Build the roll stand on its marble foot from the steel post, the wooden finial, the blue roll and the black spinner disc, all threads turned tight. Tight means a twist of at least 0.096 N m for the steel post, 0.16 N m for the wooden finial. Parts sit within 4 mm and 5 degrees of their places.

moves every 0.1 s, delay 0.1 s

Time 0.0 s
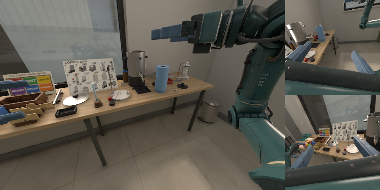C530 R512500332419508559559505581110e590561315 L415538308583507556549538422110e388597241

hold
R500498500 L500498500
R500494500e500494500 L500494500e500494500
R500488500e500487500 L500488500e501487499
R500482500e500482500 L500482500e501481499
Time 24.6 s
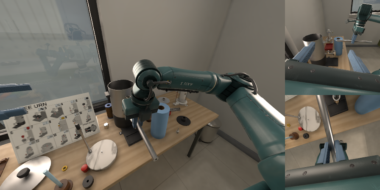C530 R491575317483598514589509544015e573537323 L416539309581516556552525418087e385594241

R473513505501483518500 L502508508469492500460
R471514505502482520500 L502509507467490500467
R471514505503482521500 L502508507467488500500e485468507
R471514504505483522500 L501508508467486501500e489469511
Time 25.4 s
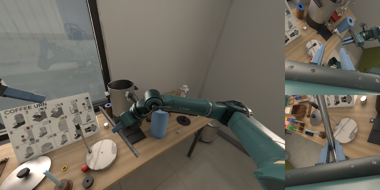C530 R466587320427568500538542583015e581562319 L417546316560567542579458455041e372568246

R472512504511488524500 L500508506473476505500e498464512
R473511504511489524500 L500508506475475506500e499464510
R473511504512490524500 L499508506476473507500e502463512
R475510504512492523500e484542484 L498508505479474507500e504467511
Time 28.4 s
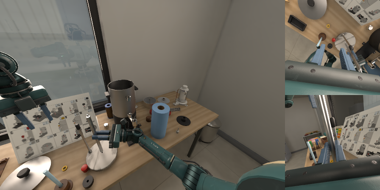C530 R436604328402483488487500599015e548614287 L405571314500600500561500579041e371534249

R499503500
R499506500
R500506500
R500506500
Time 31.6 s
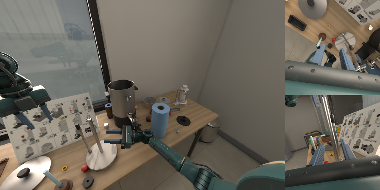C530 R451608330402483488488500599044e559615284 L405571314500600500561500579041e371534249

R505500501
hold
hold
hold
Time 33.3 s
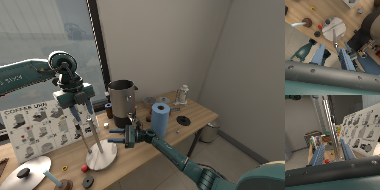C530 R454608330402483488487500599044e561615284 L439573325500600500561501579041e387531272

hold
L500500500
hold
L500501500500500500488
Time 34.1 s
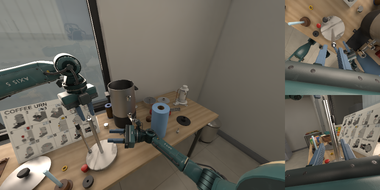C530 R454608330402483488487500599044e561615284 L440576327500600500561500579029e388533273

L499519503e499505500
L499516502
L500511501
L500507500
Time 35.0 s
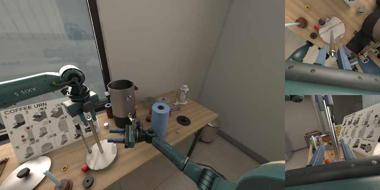C530 R454608330402483488487500599044e561615284 L440584328500600501561500579029e388535273

hold
hold
L500500500
hold
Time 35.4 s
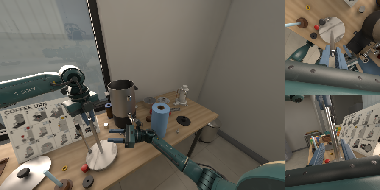C530 R454608330402483488487500599044e561615284 L440584328500600500561500579015e388535273

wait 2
L500500500500522500500
L500500500500544500500
L500500500500551501500
L500500500500551501500
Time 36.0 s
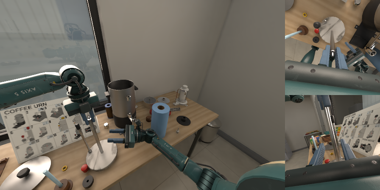C530 R454608330402483488487500599044e561615284 L440584328500600500583500555015e388536273

L500500500500551501500
L500500500500551501500
L500500500500551501500
L500501500500552501500
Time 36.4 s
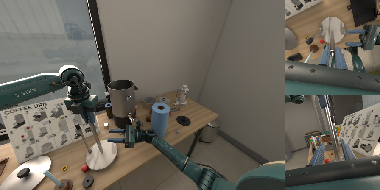C530 R454608330402483488487500599044e561615284 L440584328501600500596500470015e388538274

L500501500500551501500
L500501500500552501500e501499501
L500501500500551502500
L500501500500551502500
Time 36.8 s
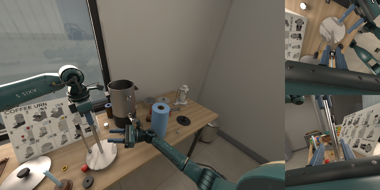C530 R454608330402483488487500599044e561615284 L440584328501600500555499416015e388539274

L500501500500551501500
L500501500500551501500
L500501500500552501500
L500501500500552501500
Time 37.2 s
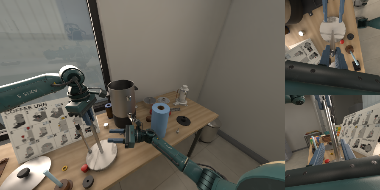C530 R454608330402483488487500599044e561615284 L440584327501600499471500404015e388540274

L500501500500551501500
L500501500500552501500
L500501500500551501500
L500501500500552501500
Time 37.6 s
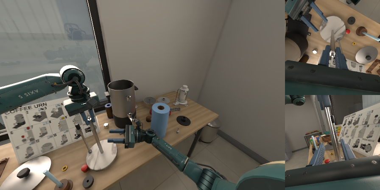C530 R454608330402483488487500599044e561615284 L440584327500600499417500444015e388541274

L500501500500552501500e500499500
L500501500500548501500
L500501500500530501500
L500501500500511501510
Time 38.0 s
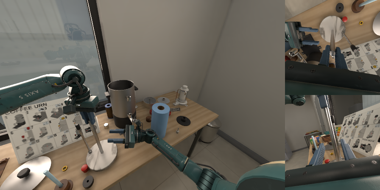C530 R454608330402483488487500599044e561615284 L440585327500600499402500517015e388541274

hold
hold
hold
hold
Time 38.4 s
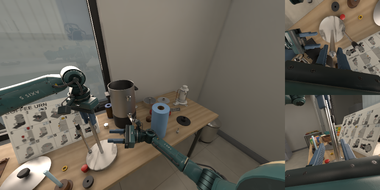C530 R454608330402483488487500599044e561615283 L440585327499600499404500527025e388541275

hold
L500499500501478500500
L500499500501457499500
L500500500500450499500
L500501500500450499500
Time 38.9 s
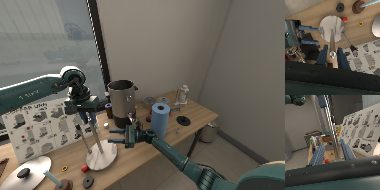C530 R454608330402483488487500599044e561615284 L440584327500600500401500486025e388541275

L500500500500450499500
L500500500500450499500e499494498
L500500500500449500500
L500500500500450500500
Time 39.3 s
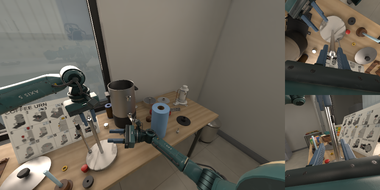C530 R454608330402483488487500599044e561615284 L440584327500600500431500427025e388540274

L500500500501450499500
L499500500501449499500
L500500500500450499500
L500500500500450499500
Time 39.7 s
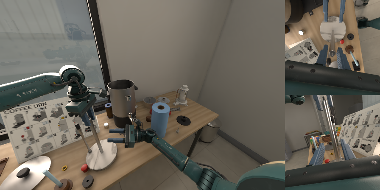C530 R454608330402483488487500599044e561615284 L440584327500600500511500401025e388538274

L500500500500450500500
L500500500500450500500
L500500500500450499500
L500500500501450499500
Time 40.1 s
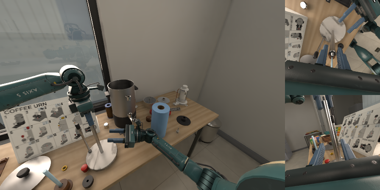C530 R454608330402483488487500599044e561615284 L440584327500600500570500429025e388538274

L500500500500450500500
L500500500500450500500e500493499
L500500500500450499500
L500500500500450499500
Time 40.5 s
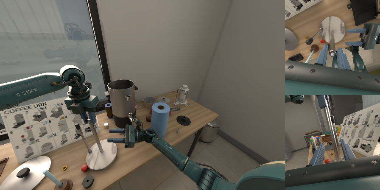C530 R454608330402483488487500599044e561615284 L440584327500600500600500507025e388536273

L500500500500449500500
L500500500500450500500
L500500500500450499500
L500500500501450499500
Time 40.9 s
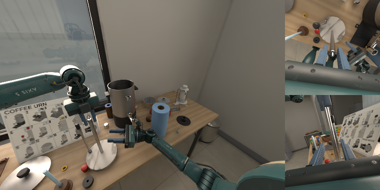C530 R454608330402483488487500599044e561615284 L440584327500600500567500574025e388536273

L500500500500450499500
L500500500500450499500
L500500501500450500500
L500500500500453500500
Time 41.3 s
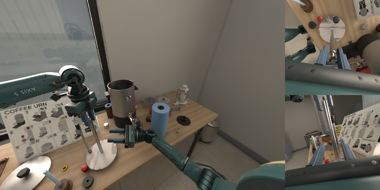C530 R454608330402483488487500599044e561615284 L440584327501600500506500600025e388535273

L500500500500472499500
L500500500500490499500
hold
L500500500500500500483
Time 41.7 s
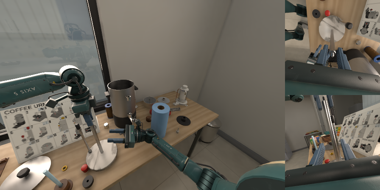C530 R454608330402483488487500599044e561615284 L440584328501600500462500592025e388535273

hold
hold
hold
L500500500500504501500
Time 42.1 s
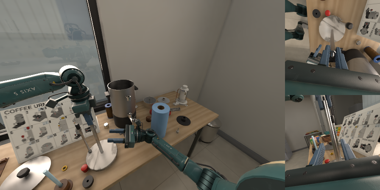C530 R454608330402483488487500599044e561615284 L440584327501600500462500592015e388535273

L500500500500521501500
L500500500500540501500e500499500
L500500500500549501500
L500500500500550501500
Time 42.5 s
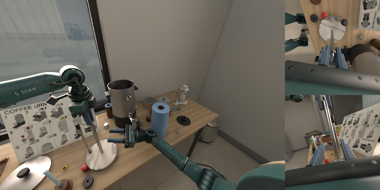C530 R454608330402483488487500599044e561615284 L440584327501600500493500600015e388535273

L500500500500550501500
L500500500500550501500
L500500500500550501500
L500500500500550501500
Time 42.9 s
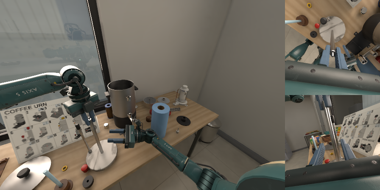C530 R454608330402483488487500599044e561615284 L440584327500600499571500570015e388537274

L500500500500550501500
L500500500500550500500
L500500500500550501500
L500500500500551501500e500500500
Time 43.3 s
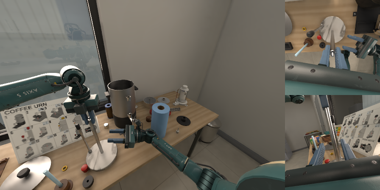C530 R454608330402483488487500599044e561615284 L440584327500600499599500511015e388538274

L500500500500550501500
L500500500500550501500
L500500500500551501500
L500500500500551501500
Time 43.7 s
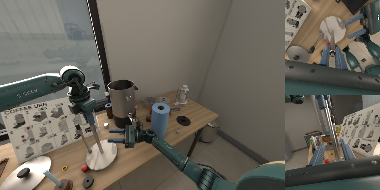C530 R454608330402483488487500599044e561615284 L440585327500600499573499432015e388539274

L500500500500551501500
L500500500500550501500
L500500500500550501500
L500500500501551501500e500499500
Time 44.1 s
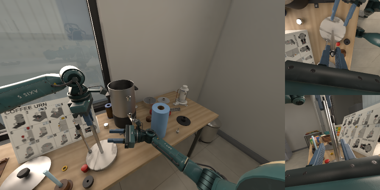C530 R454608330402483488487500599044e561615284 L440585327500600499515499401015e388540274

L500500500501550501500
L500500500500550501500
L500501500500550501500
L500501500500550501500
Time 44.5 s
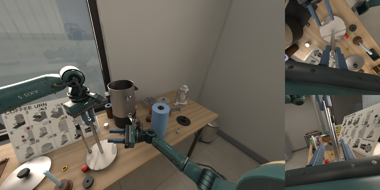C530 R454608330402483488487500599044e561615283 L440585327500600500441500419015e388540274

L500501500500550501500
L500501500500551501500
L500501500500551501500
L500501500500546501500
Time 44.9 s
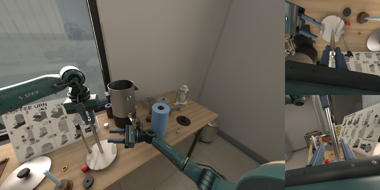C530 R454608330402483488487500599044e561615284 L440585328500600500402500483015e388541274

L500501500500529501500
hold
hold
hold
